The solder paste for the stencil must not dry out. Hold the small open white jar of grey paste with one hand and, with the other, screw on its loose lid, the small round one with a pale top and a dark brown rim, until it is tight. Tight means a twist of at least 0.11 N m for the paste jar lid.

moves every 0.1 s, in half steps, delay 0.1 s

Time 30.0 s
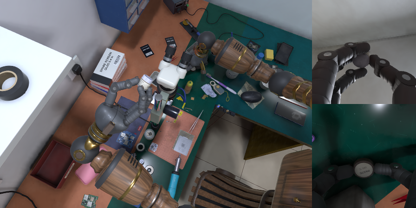C569 R557739392496600499404496474028t500476629i523592638m500522630r477592638e628677341 L494617306564448557423453543021t500516645i523499642m500477648r477500642e528660225

hold
hold
hold
R503510500501500496500t500502499m500498499
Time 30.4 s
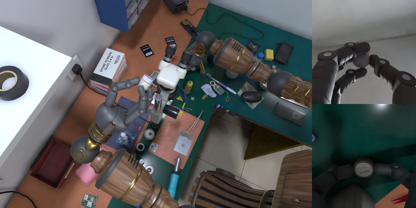C569 R557738392497600499404497474028t500476629i523592638m500521630r477592638e627677341 L495617306564448557423453543021t500516645i523499642m500477648r477500642e528660225

R502510501t500500499i500501500m500499500r500501500
R502510501t500498500m500502500
Rt500497500m500503500
R500508500501502496500m500502500
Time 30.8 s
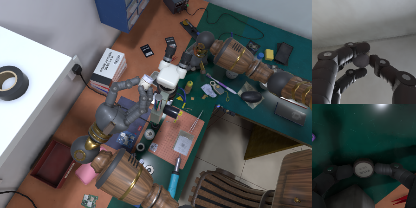C569 R557739392497600500404497473031t500475629i523594636m500523630r477594636e627677341 L495617306564448557423453543021t500516645i523499642m500477648r477500642e528660225

hold
Ri500498502r500498502
hold
Rt500504501i500508493m500497501r500508493
R500510500t500503500i500507494m500498500r500507494
R499512502t500504499i500503497m500496498r500504497
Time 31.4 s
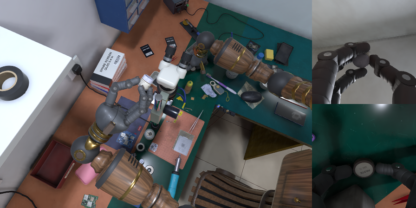C569 R557739392497600500404497473033t500474629i523595636m500524630r477595636e628677341 L495617306564448557423453543021t500516645i523499642m500477648r477500642e528660225

Rt500503499i500495504m500496498r500495504
Rt500503500i500494505r500494505
Ri500494505r500494505
Ri500494505r500494505
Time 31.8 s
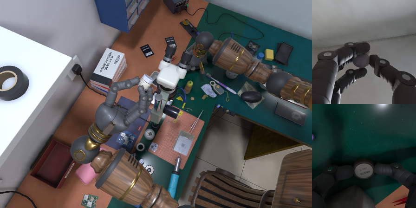C569 R557739393498600500404498474029t500476627i523598633m500522629r477598633e626677341 L495617306564448557423453543021t500516645i523499642m500477648r477500642e528660225

Ri500494505
R501508498500500497500t500503500
Rm500496499r500494504
hold
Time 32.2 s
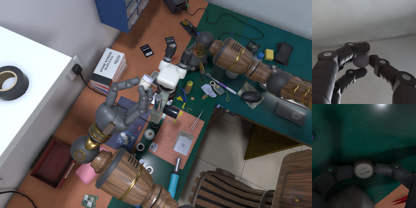C569 R557739393497600500404497474029t500476628i523597635m500522629r477597634e627677341 L495617306564448557423453543021t500516645i523499642m500477648r477500642e528660225

R503508500
R503496500r500493505
R501482498
R494460498501498498500
